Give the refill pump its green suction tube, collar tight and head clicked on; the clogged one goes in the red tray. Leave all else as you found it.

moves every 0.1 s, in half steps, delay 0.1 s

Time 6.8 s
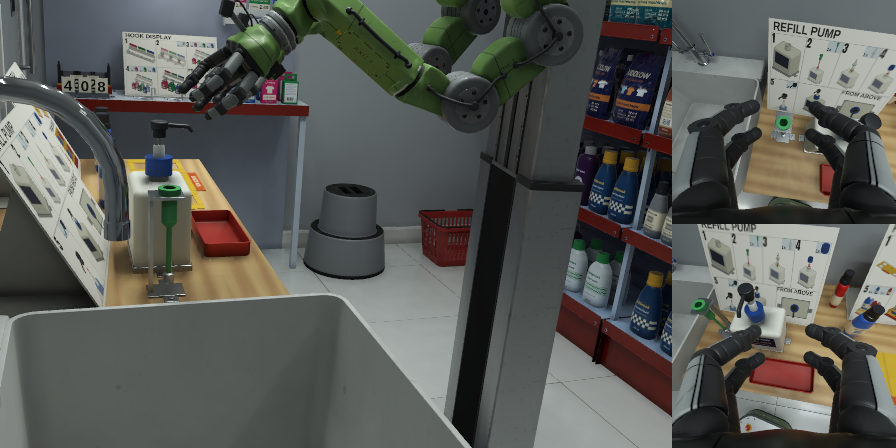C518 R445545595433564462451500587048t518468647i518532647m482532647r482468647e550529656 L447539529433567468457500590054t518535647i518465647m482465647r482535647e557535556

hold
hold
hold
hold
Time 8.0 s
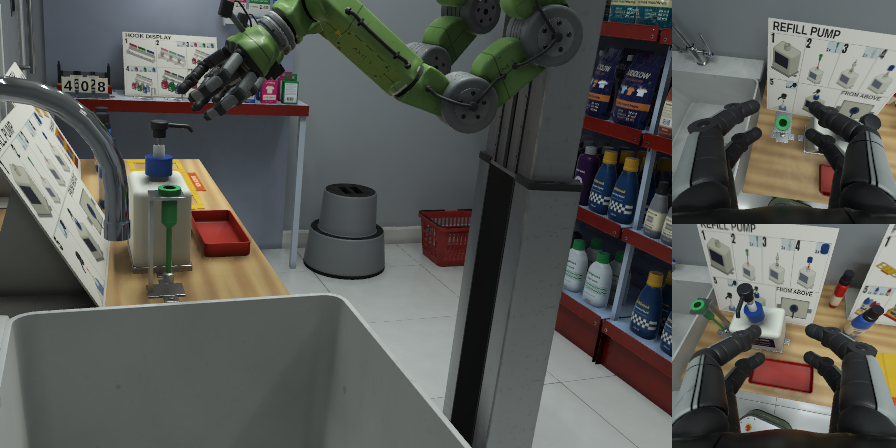C518 R445545594433564462451500587048t518467647i518532647m482532647r482468647e550529655 L448539528433567468457500590054t518535647i518465647m482465647r482535647e556535556

E555496
hold
hold
hold
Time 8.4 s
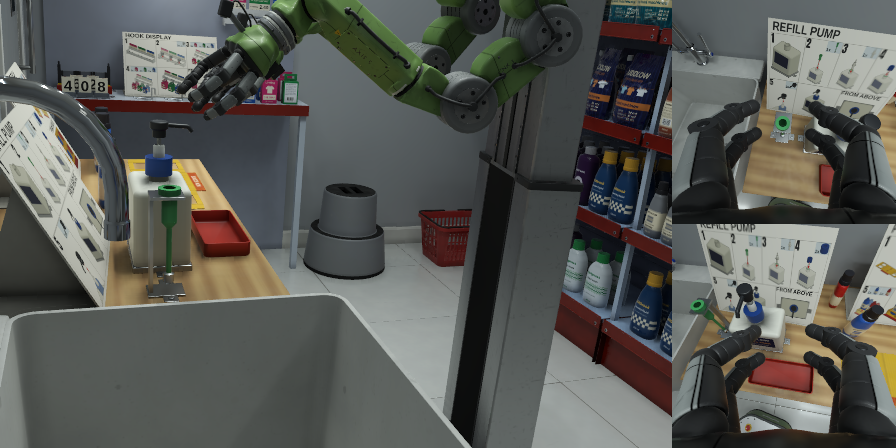C518 R445545595433564462451500587048t518467647i518532647m482532647r482468647e550529655 L448539528433567468457500590054t518535647i518465647m482465647r482535647e556535556

hold
hold
hold
R497498482499498502500
R489498459497496503500
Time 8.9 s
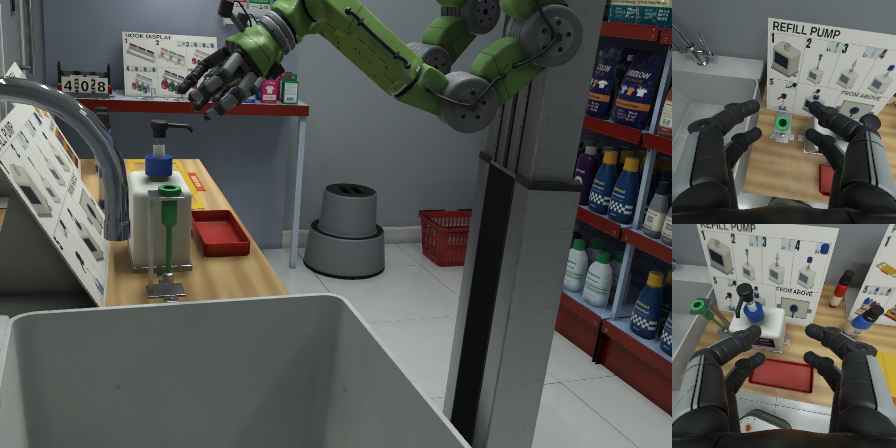C518 R445545593433564462451500587048t518467647i518532647m482532647r482468647e549529655 L448539528433567468457500590054t518535647i518465647m482465647r482535647e556535556

R480500433496494505500
R473502417496492507500
R470508414495492509500
R468514419496492507500
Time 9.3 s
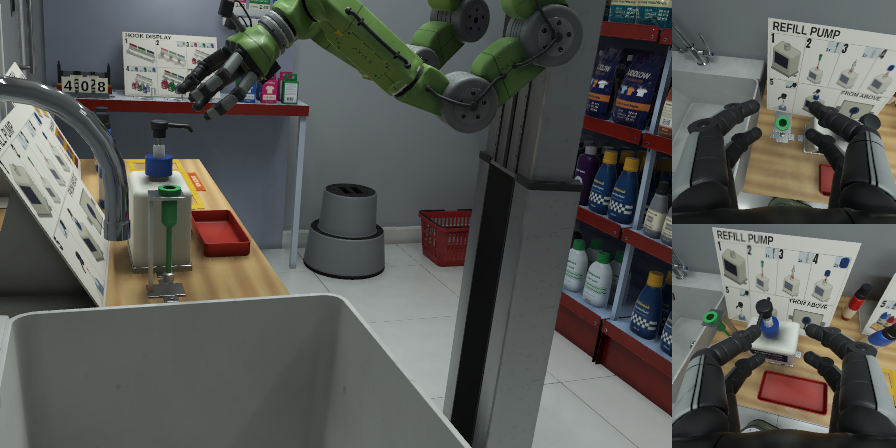C518 R439546577432560457446500584048t518467647i518532647m482532647r482468647e540531648 L448539528433567468457500590054t518535647i518465647m482465647r482535647e556535556

R469526436496494505500
R470534455497496503500
R471540472
R473540479t500504500i500497500m500497500r500503500
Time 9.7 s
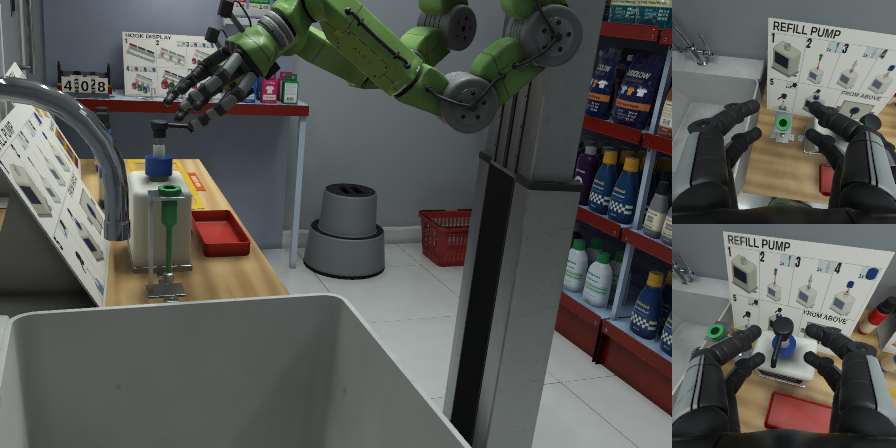C518 R432553566432558454444500583048t518467647i518532647m482532647r482468647e533532642 L448539528433567468457500590054t518535647i518465647m482465647r482535647e557535556

R477538487t500509500i500492500m500492500r500508500
R482532490t500513500i500488500m500488500r500512500
R489518495t500513500i500488500m500488500r500512500
R498506499t500511500i500488500m500488500r500512500
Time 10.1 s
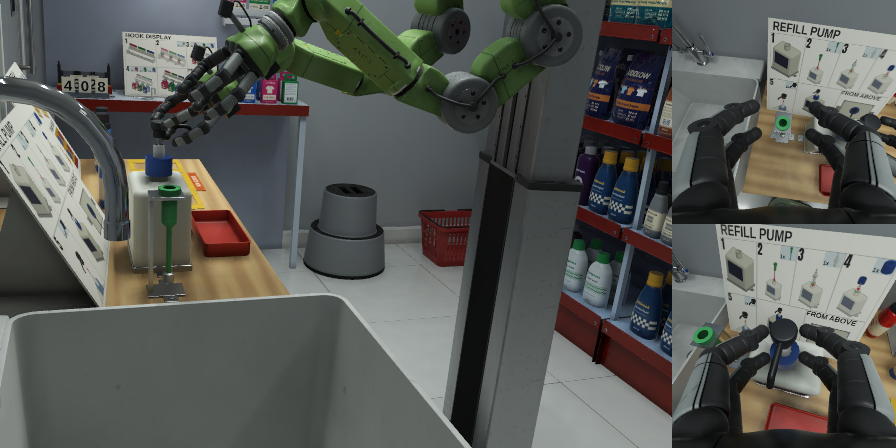C518 R428559563432558454444500583027t518479647i518522647m482521647r482479647e530533640 L448539528433567468457500590054t518535647i518465647m482465647r482535647e557535556

Rt500507497i500491497m500492497r500508497
R501500502t500520490i500471486m500476488r500524488
Rt500532481i500456472m500464475r500536475
Rt500535479i500453469m500467476r500533476
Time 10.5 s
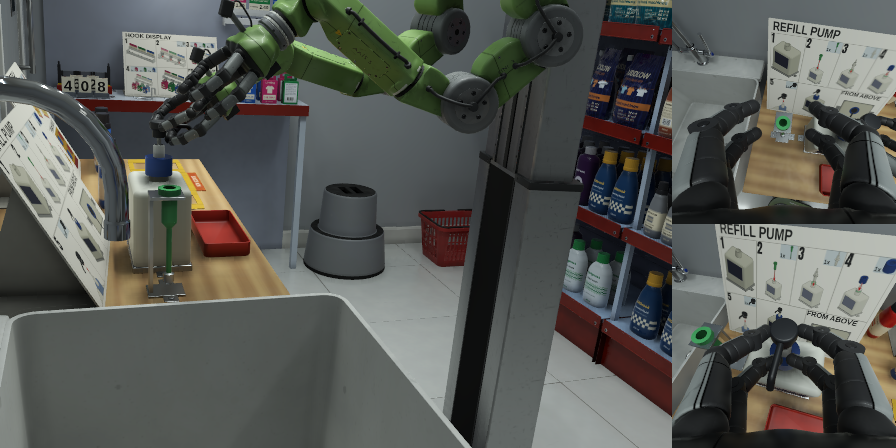C518 R428559563432558454444500583024t519481647i518521646m482505640r482495640e530533639 L448539528433567468457500590054t518535647i518465647m482465647r482535647e557535556

Rt500537479i500451468m500469479r500531479
Rt500537479
R503492503
R503482503i500451467
